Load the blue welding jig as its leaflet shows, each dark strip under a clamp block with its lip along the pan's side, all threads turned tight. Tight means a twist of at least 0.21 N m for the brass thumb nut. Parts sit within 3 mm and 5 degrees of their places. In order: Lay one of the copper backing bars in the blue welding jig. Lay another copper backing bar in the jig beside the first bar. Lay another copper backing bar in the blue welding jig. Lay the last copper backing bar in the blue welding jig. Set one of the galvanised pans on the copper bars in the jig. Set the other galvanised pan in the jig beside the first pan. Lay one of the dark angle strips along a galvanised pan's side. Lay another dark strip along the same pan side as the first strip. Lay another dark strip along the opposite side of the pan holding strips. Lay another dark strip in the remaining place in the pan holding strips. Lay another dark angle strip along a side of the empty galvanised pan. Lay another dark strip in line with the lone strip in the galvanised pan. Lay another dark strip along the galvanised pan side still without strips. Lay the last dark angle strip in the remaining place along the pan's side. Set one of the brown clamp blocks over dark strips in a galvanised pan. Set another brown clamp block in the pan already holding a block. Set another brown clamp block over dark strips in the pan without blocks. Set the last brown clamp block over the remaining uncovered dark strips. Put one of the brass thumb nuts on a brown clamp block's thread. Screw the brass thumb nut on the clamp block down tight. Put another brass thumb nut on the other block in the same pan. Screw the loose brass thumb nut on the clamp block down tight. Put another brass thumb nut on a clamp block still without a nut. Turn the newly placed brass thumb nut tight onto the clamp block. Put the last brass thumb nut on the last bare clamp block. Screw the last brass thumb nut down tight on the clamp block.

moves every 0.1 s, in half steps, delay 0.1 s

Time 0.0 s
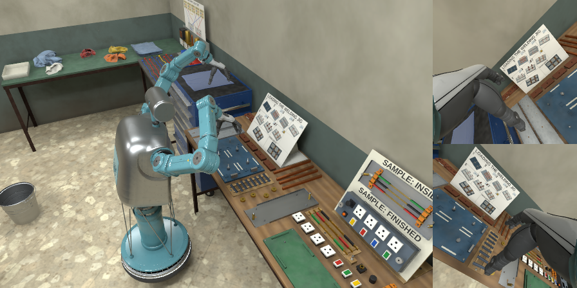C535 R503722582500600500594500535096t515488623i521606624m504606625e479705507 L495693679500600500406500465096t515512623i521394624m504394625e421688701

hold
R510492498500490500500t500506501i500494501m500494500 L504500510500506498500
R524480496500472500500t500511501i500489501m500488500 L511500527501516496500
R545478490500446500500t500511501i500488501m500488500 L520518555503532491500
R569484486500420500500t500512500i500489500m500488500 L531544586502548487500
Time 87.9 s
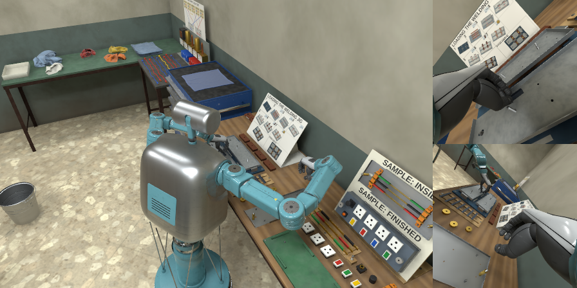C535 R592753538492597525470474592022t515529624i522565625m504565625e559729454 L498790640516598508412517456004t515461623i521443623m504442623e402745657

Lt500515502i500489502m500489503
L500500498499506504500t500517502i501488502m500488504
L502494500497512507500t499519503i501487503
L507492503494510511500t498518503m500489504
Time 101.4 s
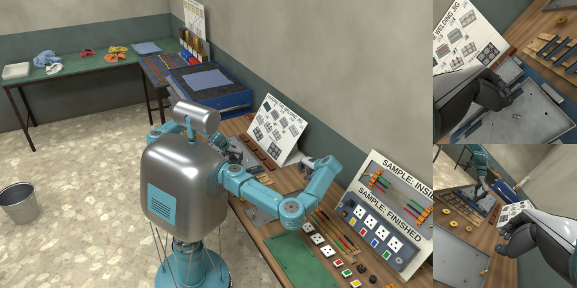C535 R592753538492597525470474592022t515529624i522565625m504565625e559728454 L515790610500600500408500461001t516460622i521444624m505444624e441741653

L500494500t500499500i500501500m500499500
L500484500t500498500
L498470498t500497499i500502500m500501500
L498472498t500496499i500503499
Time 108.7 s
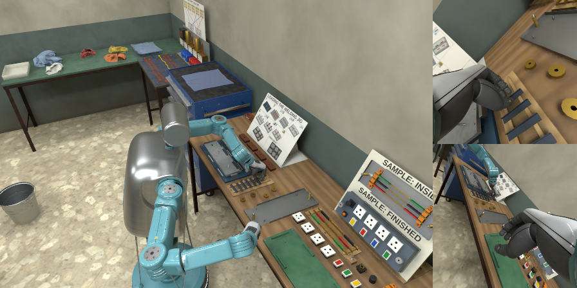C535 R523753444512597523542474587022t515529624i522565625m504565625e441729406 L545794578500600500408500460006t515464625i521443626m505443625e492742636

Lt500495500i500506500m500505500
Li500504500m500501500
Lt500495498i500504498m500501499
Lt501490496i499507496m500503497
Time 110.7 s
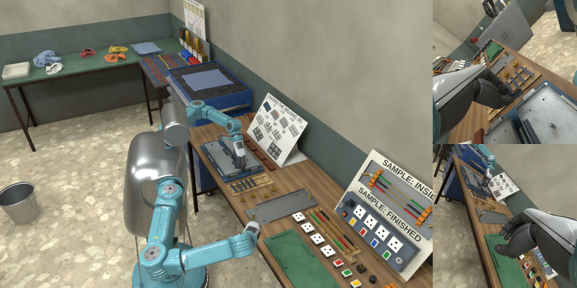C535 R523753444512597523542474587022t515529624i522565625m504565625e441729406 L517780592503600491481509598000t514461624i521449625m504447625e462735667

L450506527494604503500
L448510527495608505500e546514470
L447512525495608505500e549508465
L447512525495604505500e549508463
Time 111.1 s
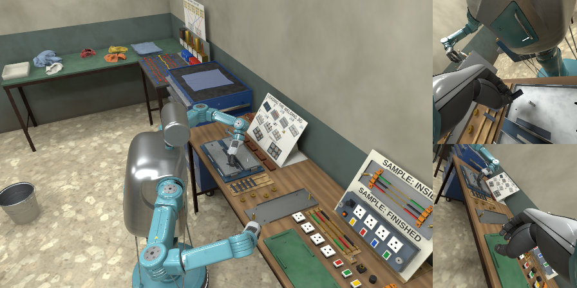C535 R523753444512597523542474587022t515529624i522565625m504565625e441729406 L506782598493599488552513584000t514461624i521449625m504447625e470738662

L453516522497594507500e543510464
L468524516501566506500
L481530509501538504500
L491522506500516502500
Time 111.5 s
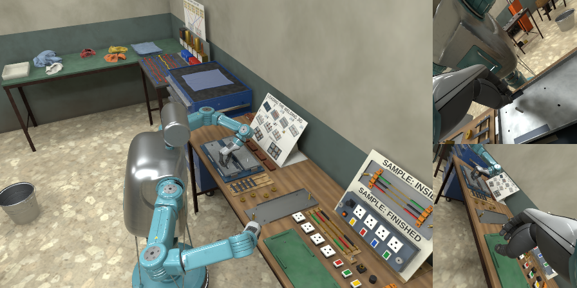C535 R523753444512597523542474587022t515529624i522565625m504565625e441729406 L498785602485599492589517543000t514461624i521449625m504447625e476741657

Lt503485495i500506498
L500500500502502500500
hold
hold
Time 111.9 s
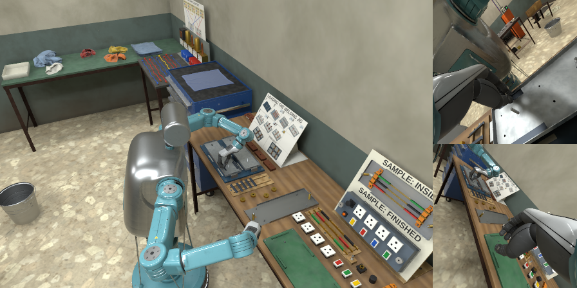C535 R523753444512597523542474587022t515529624i522565625m504565625e441729406 L497787602484598493591517539000t515460624i521448626m504447625e476741656

L500504500500496500500
L502510500500490500500
L502514502500488500500
L500514502
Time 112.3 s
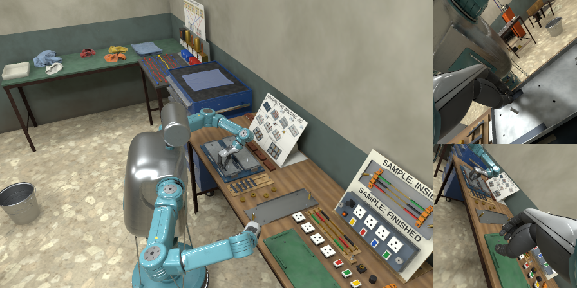C535 R523753444512597523542474587022t515529624i522565625m504565625e441729406 L497789602484598493589517543000t515460624i521448626m504447625e475742657

L500510500
hold
hold
Lt502489497i499505498m500503500
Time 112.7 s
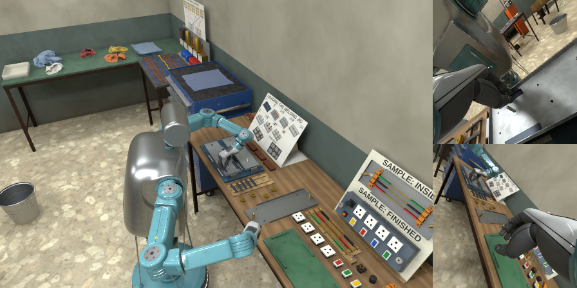C535 R523753444512597523542474587022t515529624i522565625m504565625e441729406 L497790602485599493588517544000t515460624i521448626m504447625e475742657

Lt500497499i500502499m500501500
L500502500t500501500i500499500m500499500
Lt500502500i500499500m500498500
Lt500502500i500498500m500497500
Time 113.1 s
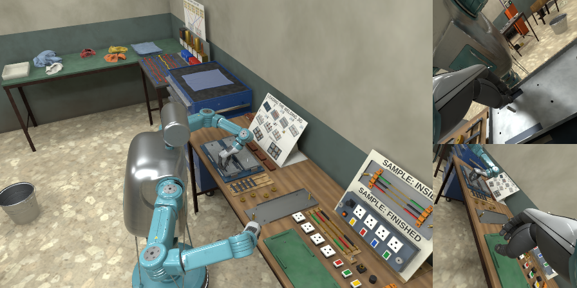C535 R523753444512597523542474587022t515529624i522565625m504565625e441729406 L497790602484599493588517544000t515461625i521447626m504447625e475742657

Lt500503500i500498500m500497500
Lt500508500i500492499m500492500
Lt500511500i500490499m500489500
L500502500t500513501m500489501
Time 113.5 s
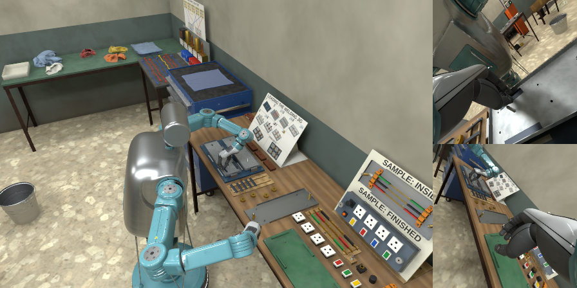C535 R523753444512597523542474587022t515529624i522565625m504565625e441729406 L497790602485599493588517544003t515461623i521443625m504443624e475742657

Lt500514501i500491501m500489502
L500502500500502500500t499516502i500491502m500489503
L500498500502508498500t499518503i500490503
L498494498503512493500t498518503m499490504
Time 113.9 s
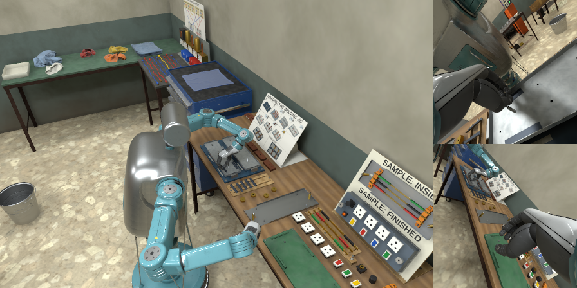C535 R523753444512597523542474587022t515529624i522565625m504565625e441729406 L497789602485599493589516543011t517465622i521440624m504437623e475742657

L493492495504510489500t497515502i500492502
L489492494506504485500t495513501i501492502m499497502
L489494494507500483500t495510501i500501500m500505499
L491502495507500485500t496505501i500505500m501507499
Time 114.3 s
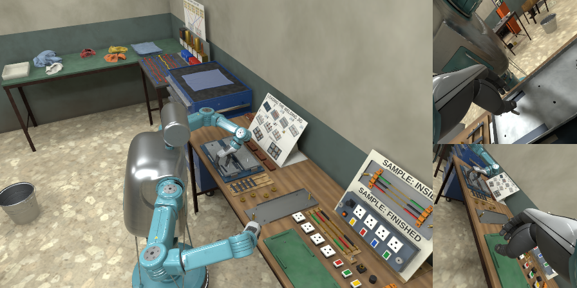C535 R523753444512597523542474587022t515529624i522565625m504565625e441729406 L496787602494600497592506539032t515477624i521431626m503430627e474740659

L495510495t498501501
L497514496502500498500t499498500m500503499
L500514498t500495500i500502500
L500510500t502491500m500501500
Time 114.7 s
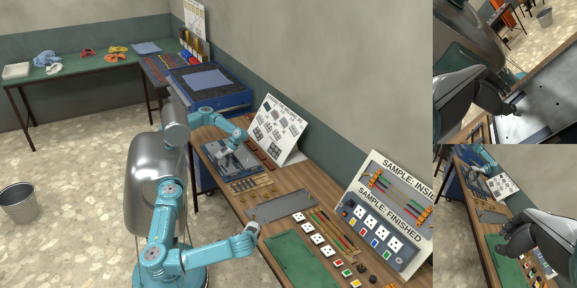C535 R523753444512597523542474587022t515529624i522565625m504565625e441729406 L495789601500600500592500540027t513479625i521436626m504437625e473740659

L500506500t502491499
Lt502492499
Lt502493499
Lt502494499
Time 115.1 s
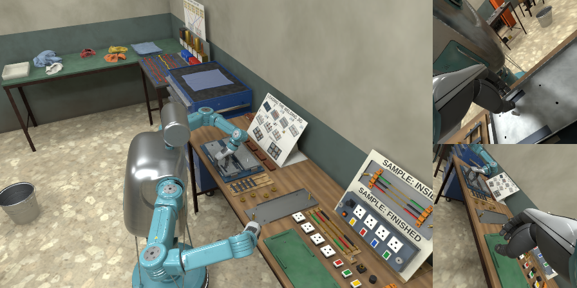C535 R523753444512597523542474587022t515529624i522565625m504565625e441729406 L495790601500600501592500539019t514471625i521438626m504437625e473741659

Li500502500m500501500
L498502500t501496500m500502500
L496502499t500495499i500505498m500502499e498496502
L494502499t501491497i500508497m500503498e498494502
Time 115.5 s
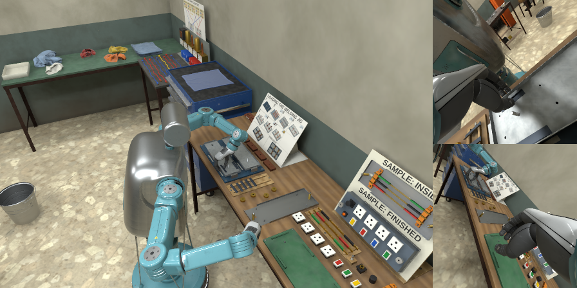C535 R523753444512597523542474587022t515529624i522565625m504565625e441729406 L495790601500600501592500539013t515467624i521439626m504438626e473740659

L491502497t501488496i500509497m500504498
L493500497
L496500499t500496499i500503499m500501500
L498498498t500496499i499503499m500501500
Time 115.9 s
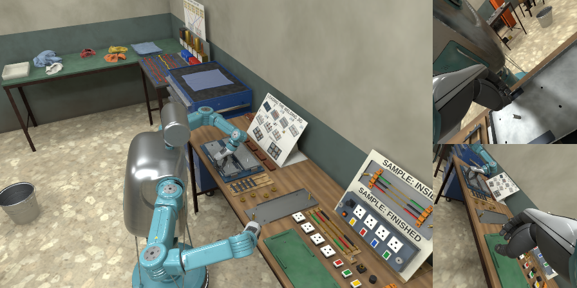C535 R523753444512597523542474587022t515529624i522565625m504565625e441729406 L494790600500600501592500539000t516459622i521446624m504442623e473740659

L500492500i499504499m500501500
L500482500t500495498m500502500
L502470500t500494498i500504499
L502472500t500498499i500502499
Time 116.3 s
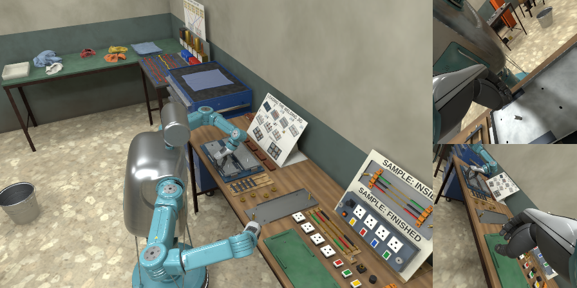C535 R523753444512597523542474587022t515529624i522565625m504565625e441729406 L493788600500600500592500539000t516456621i520448623m504444624e473739660

Lt500508503i501494502m500498502
hold
hold
Lt500503501
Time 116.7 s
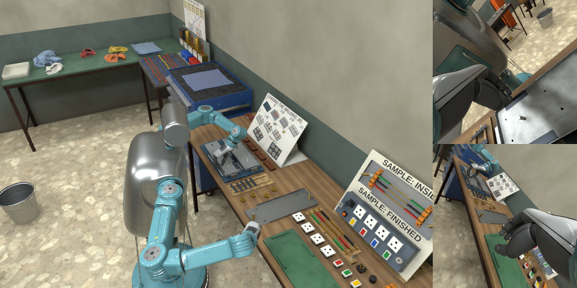C535 R523753444512597523542474587022t515529624i522565625m504565625e441729406 L494785600500600500592500539005t515462624i521443625m504442625e473738660

L502498500500498500500t500503501i500498500m500498500
L508488497500484500500
L519480491500464500500
L531482482500436500500
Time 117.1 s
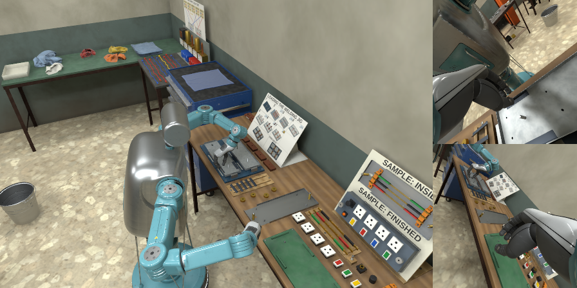C535 R523753444512597523542474587022t515529624i522565625m504565625e441729406 L496783599500600500586500551010t515466625i521440625m504440626e472737660

L543488476500414500500e475488520
L548492474500400500500e470488523
L552492471500394498500e466490524
L552494471500394498500e467490522
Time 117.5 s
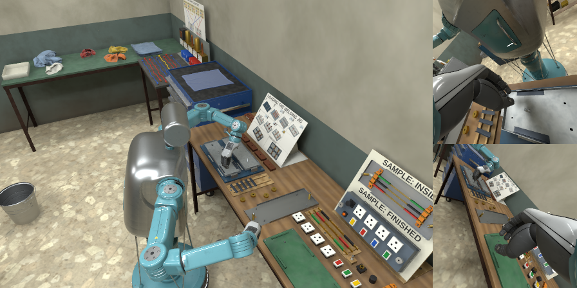C535 R523753444512597523542474587022t515529624i522565625m504565625e441729406 L505781594499600501535499594010t515466625i521440625m504440626e467735664

L550494471500396498500e474486517
L550496473498398498500e482484511
L548496474498402498500
L544498472500406498500
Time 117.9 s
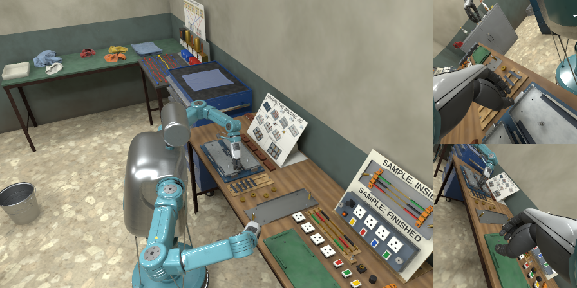C535 R523753444512597523542474587022t515529624i522565625m504565625e441729406 L516780589499600501463499593010t515466625i521440625m504440626e464732666

L544502472500408498500
L546504472500406498500
L548506472500402498500
L550508469500398498500
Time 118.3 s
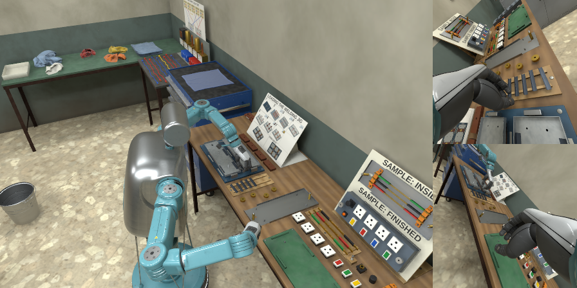C535 R523753445512597523542474587022t515529624i522565625m504565625e441729406 L525781583498600500412498548010t515466625i521440625m504440626e472731660

L551510469502394498500
L550516471502398498500
L546526474502406498500
L535536480502428498500
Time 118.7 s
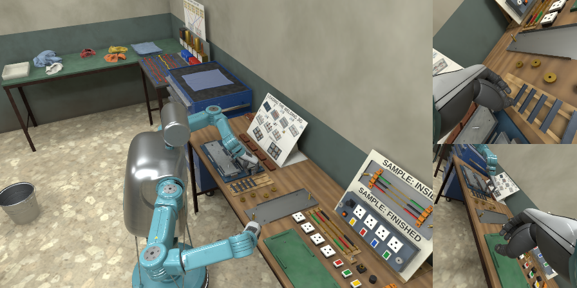C535 R523753444512597523542474587022t515529624i522565625m504565625e441729406 L536784577499600499402498478010t515466625i521440625m504440626e489734642

L518540489502460498500
L506532497502484498500
L500516500
hold
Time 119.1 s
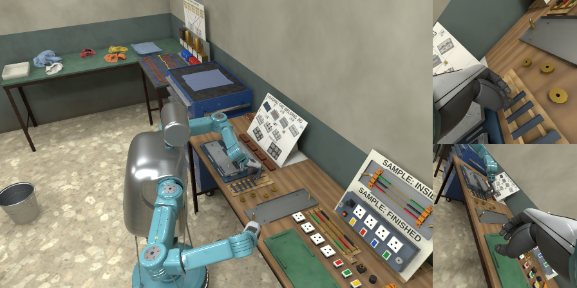C535 R523753445512597523542474587022t515529624i522565625m504565625e441729406 L538790576500600500408500460010t515466625i521440625m504440626e492738636

hold
L500508500
L500516500
L502520500
L502516500
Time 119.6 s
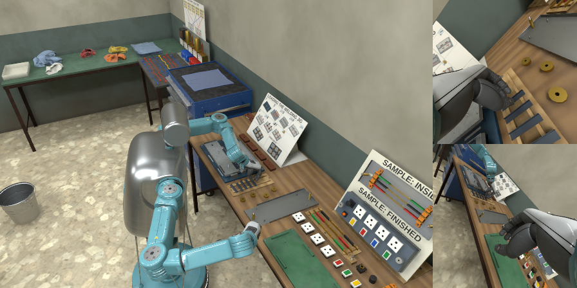C535 R523753444512597523542474587022t515529624i522565625m504565625e441729406 L538793576500600500408500460010t515466625i521440625m504440626e492740636

L500508500
hold
hold
Lt500496500i500502500m500503500
Lt500494500i500505500m500505500
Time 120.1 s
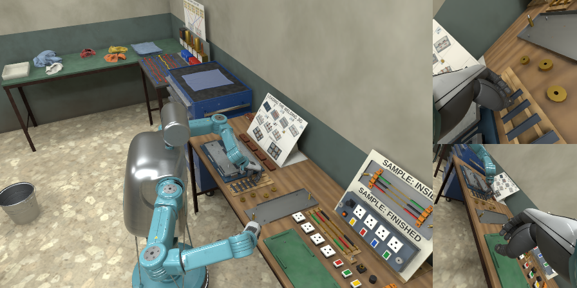C535 R523753444512597523542474587022t515529624i522565625m504565625e441729406 L538794575500600500408500460010t515465625i521440625m504440626e492740636

L500504502m500506500
Lt500494500i500505500m500506500
Li500505500m500501500
Lt500497499i500502499m500502499
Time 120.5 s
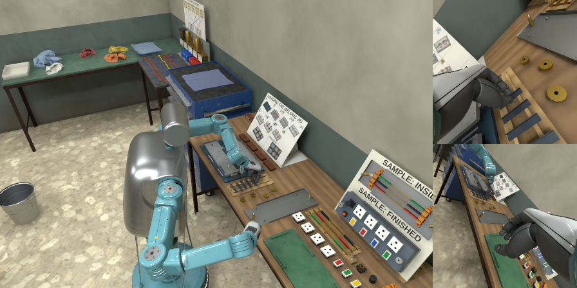C535 R523753444512597523542474587022t515529624i522565625m504565625e441729406 L538794576500600500408500460000t515460625i521445626m504446626e492740636

Lt501492497i499504498m500503498
Lt501487494i499507496m500505497
L500500500t502486495
L498480502502502500500i499507497m500505498e502482502
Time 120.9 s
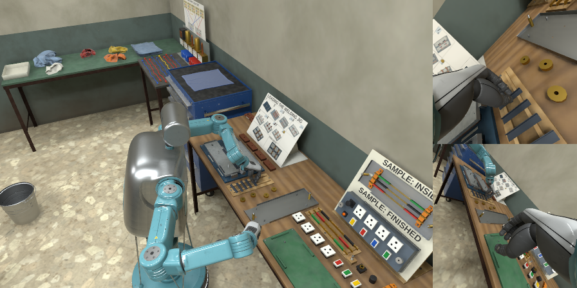C535 R523753444512597523542474587022t515529624i522565625m504565625e441729406 L538794576500600500408500460000t515460624i521447625m504446625e492740636

L495456507502510500500e496468515
L476442526502540498500e466462563
L455444548499574496500t502486495e425464610
L440460565499596496500e387476635
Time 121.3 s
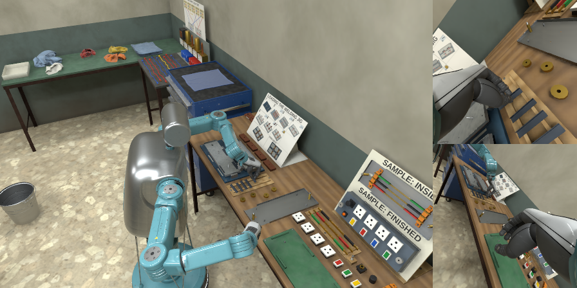C535 R523753444512597523542474587022t515529624i522565625m504565625e441729406 L535785579501600501402501479000t515459625i520447625m504447625e485733648

L435478568499602496500e364488631
L442486563497594496500e369486599
L448490553497584496500e388488568
L456490550495576497500e405494547
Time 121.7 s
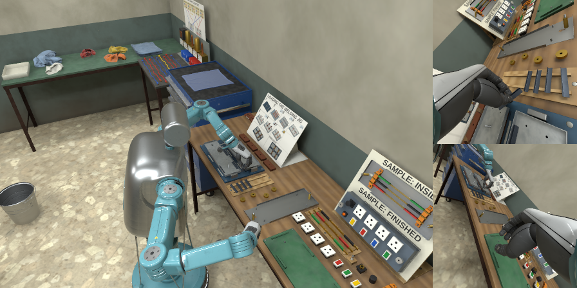C535 R523753445512597523542474587022t515529624i522565625m504565625e441729406 L523780592504600499411504546000t515459625i520447624m504447625e459730669

L458494550495574497500
L460496549496572499500
L457498548496572499500
L456500550496578499500e471504509
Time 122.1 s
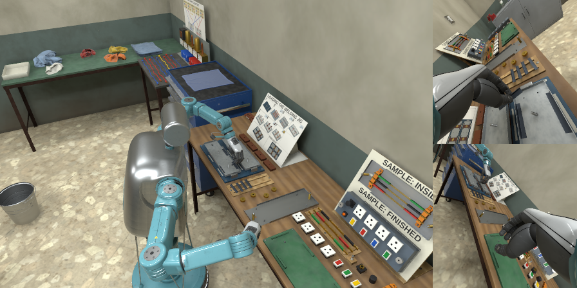C535 R523753444512597523542474587022t515529624i522565625m504565625e441729406 L513779602504600494447507584000t515459625i520447624m504447625e446731674

L452500553494582499500t501485494i500506498e490502502
L449500557494590501500
L444506564494598503500
L439512569494606503500
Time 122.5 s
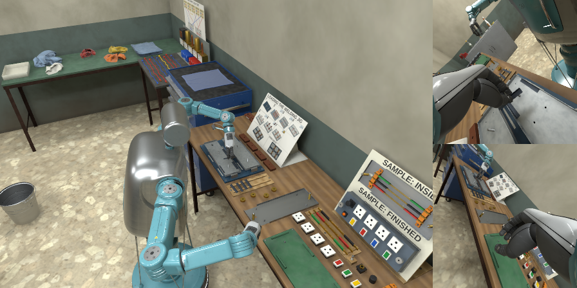C535 R523753444512597523542474587022t515529624i522565625m504565625e441729406 L503779614500599489505511599000t515459624i521447625m504447625e445732674

L437516570495610505500
L439516569497608505500e538502487
L440518565497604507500e529500491
L452522553499586506500e521504492
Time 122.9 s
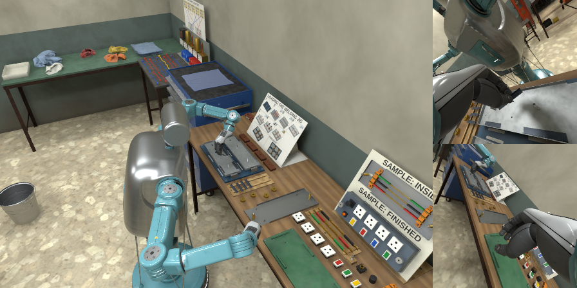C535 R523753444512597523542474587022t515529624i522565625m504565625e441729406 L489782628490599489572515568000t515459624i521447625m504447625e451733672

L469530534501554504500
L487528516500526502500
L495518507500510502500
hold
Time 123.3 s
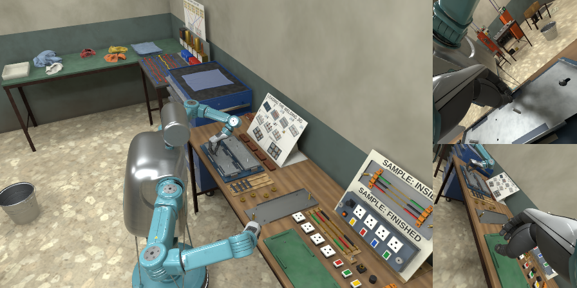C535 R523753444512597523542474587022t515529624i522565625m504565625e441729406 L484787634485599493590517539000t515459624i521447625m504447625e452735672

hold
hold
L500510500502504500500
L500518502500506500500
L500514502
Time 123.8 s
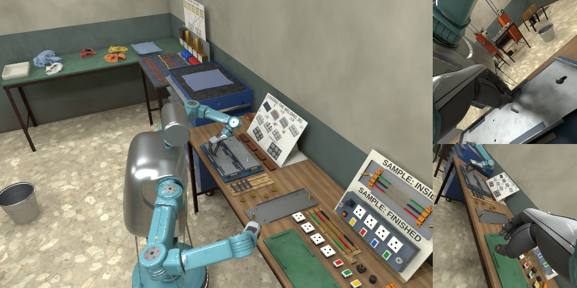C535 R523753444512597523542474587022t515529624i522565625m504565625e441729406 L484789634484599494591517537000t515459624i521447625m504447625e453736671

hold
hold
Lt500492497i500503499m500502499
Lt501500500i500501500m500501500
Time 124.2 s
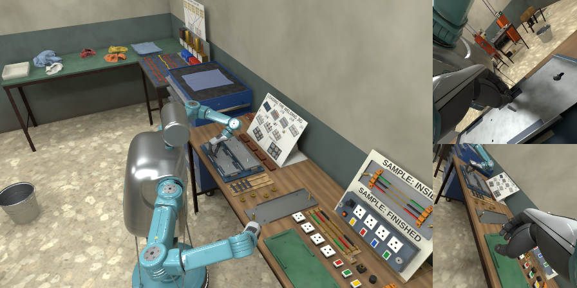C535 R523753444512597523542474587022t515529624i522565625m504565625e441729406 L484790635484598493591517537000t515460624i521447625m504447625e453736671

Lt500501500i500499500m500499500
Lt500502500i500498500m500498500
Lt500502500i500497500m500497500
Lt500503500i500497500m500496500
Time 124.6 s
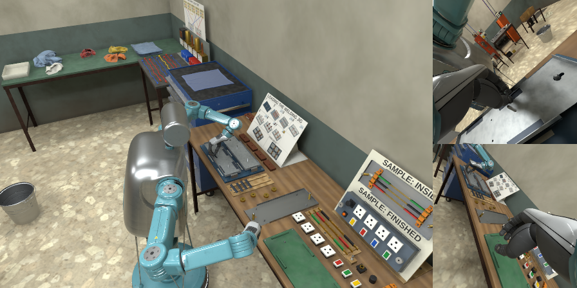C535 R523753444512597523542474587022t515529624i522565625m504565625e441729406 L484790635484598493591517537000t515460624i521445625m504446624e453736671

Lt500510500i500492500m500490501
Lt500512500i500490500m500489501
Lt500513501i500489501m500489502
Lt500515502i500489502m500489503
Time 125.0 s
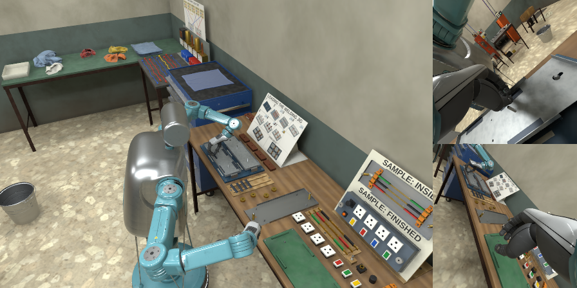C535 R523753444512597523542474587022t515529624i522565625m504565625e441729406 L483790635484599493592517537004t516461622i521441623m504442623e453736671

L500500500502500500500t499517502i500489502m501489503
L498494498503498495500t499519503i500488503m501488504
L493492497505496491500t499518503i501489503
L489492496504498487500t498514502i501496501m500493503
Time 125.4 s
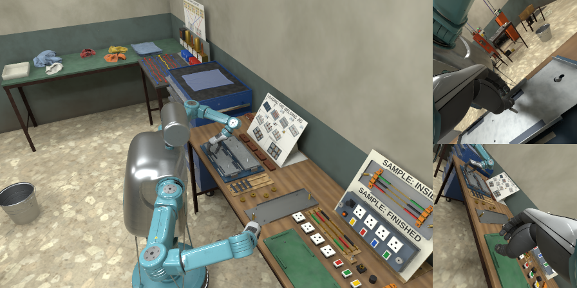C535 R523753444512597523542474587022t515529624i522565625m504565625e441729406 L483788634488599496592513538025t516471624i521430626m505431626e451735672

L491492495506500485500i500506500m499503500
L491496493507500483500t499506501i500508499m499507499
L493504493506500485500t499501500
L495512497t499496500m500504499
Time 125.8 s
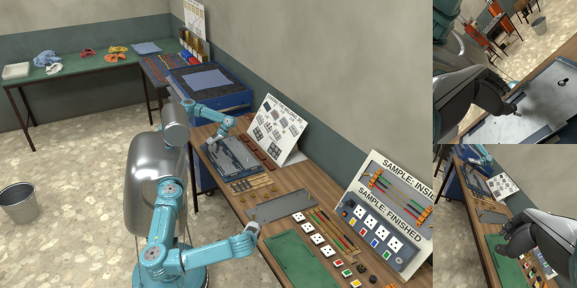C535 R523753444512597523542474587022t515529624i522565625m504565625e441729406 L481788633500600500592500538029t515480625i521436626m504436626e446734674

L498514498t500491500
L500512500t501491500
L500508500
Lt500496499
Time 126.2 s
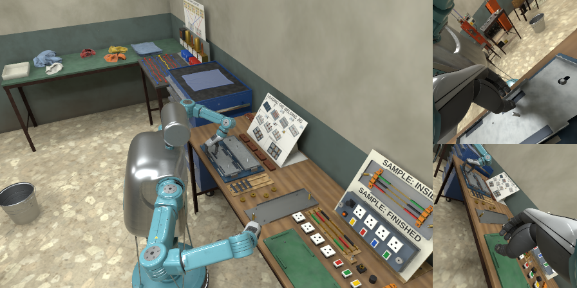C535 R523753444512597523542474587022t515529624i522565625m504565625e441729406 L481790633500600500592500538019t515471625i521437625m504437626e446734674

hold
L498502500
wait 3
Lm500501500
L498502498t500496500i500505500m500505500
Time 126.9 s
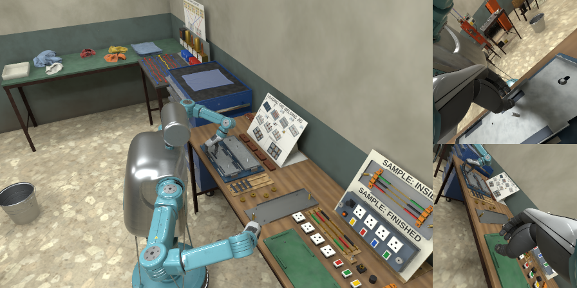C535 R523753444512597523542474587022t515529624i522565625m504565625e441729406 L481790633500600500592500538017t515469624i521437625m504438625e446734674

hold
L495502497t500498500i500502500m500501500
L493502497t501495499i500503499m500502499
L493502497t501493498i499504499m500503499
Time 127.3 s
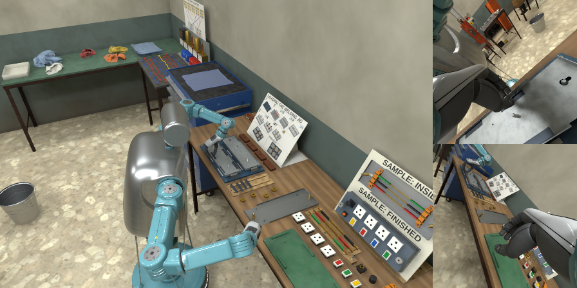C535 R523753444512597523542474587022t515529624i522565625m504565625e441729406 L480790633500600500592500538010t515467624i521441625m504441625e445734674

L494500499t501492498i499505499
L498496500t501493498i500504499m500503499
L500488500t501494498i500503499
L502478500t499504502i500496501m500498501
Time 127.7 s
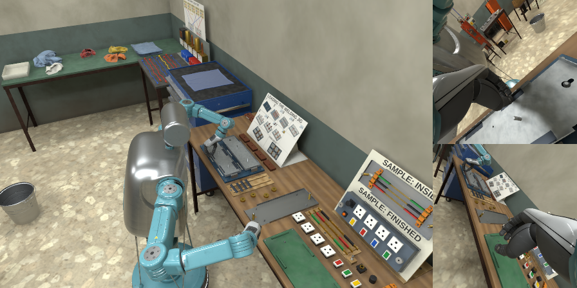C535 R523753444512597523542474587022t515529624i522565625m504565625e441729406 L479789633500600500592500538000t516459622i521446624m504445624e445734674

L502470500t499506502
L502478502
Lt500502500
hold
